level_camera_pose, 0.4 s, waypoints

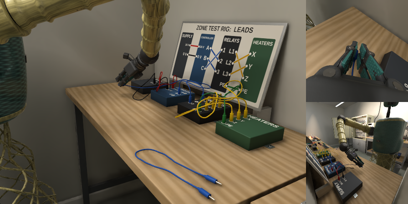R -158 298 1297, -62 63 47, 60 0 80, 11. Base. Camera 1230, 0 30 95, 100 0 0
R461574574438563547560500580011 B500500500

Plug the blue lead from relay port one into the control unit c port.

R460546569443568546563500578000
